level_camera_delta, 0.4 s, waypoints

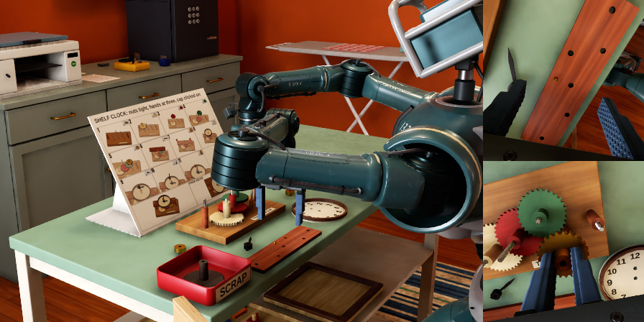R 24 488 1463, 0 100 -1, 59 0 81, 17. L 82 530 1274, 0 100 0, 92 0 -40, 76. Base. Camera 604, 0 30 95, 100 0 0

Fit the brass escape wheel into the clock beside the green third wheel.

R500499500500500500483 L506526488500525500500 B500500500
